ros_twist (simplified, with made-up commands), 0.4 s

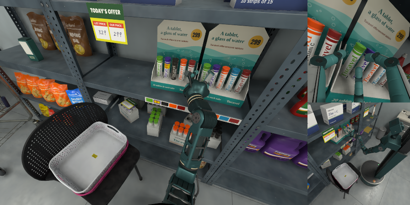R 675 -133 528, 91 -39 13, -39 -92 -1, 43, tips 0 -42 155, 21 12 152, -20 12 152. Base. Head 9 43. Camera 112 13 851, 73 12 -68, 16 -99 0

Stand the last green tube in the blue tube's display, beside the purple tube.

twist: {linear: {x: -0.161, y: 0.040, z: -0.044}, angular: {x: 0.00, y: 0.00, z: 0.00}}
gripper: {position: 0.040}
thumb: {thumb_x: 0.000, thumb_y: 0.007, thumb_z: -0.003}
index: {index_x: 0.000, index_y: 0.000, index_z: 0.000}
middle: {middle_x: 0.000, middle_y: 0.000, middle_z: 0.000}
cmd_vel: {linear: {x: 0.000, y: 0.000}, angular: {z: 0.000}}
head: {pan: 0.00, tilt: 0.00}
